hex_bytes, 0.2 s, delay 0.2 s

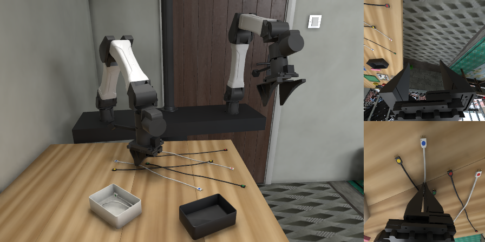R -158 435 767, 1 100 0, 48 0 88, 1. L 323 247 861, 8 93 -36, 92 7 39, 75. Camera 1249, 0 34 94, 100 0 0

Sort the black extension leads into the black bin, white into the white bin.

7967A55FF83479E798FFF800800800800800800000
